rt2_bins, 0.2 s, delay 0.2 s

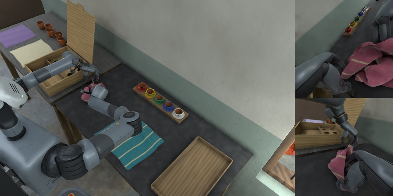R 560 166 837, -22 38 -90, 88 48 -1, 39, tips 17 19 123, 26 75 124, 6 74 125, -15 74 121. L 705 276 837, 0 0 -100, -74 68 0, 39, tips 17 -19 123, 26 -74 125, 6 -74 125, -15 -74 121. Base. Camera -137 -661 1945, 59 35 -73, 52 -86 0

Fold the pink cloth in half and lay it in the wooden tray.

0 127 128 128 128 128 128 182 128 129 128 128 126 128 128 127 128 129 125 128 128 127 128 128 128 128 185 128 127 128 128 129 128 128 131 128 128 131 128 128 128 128
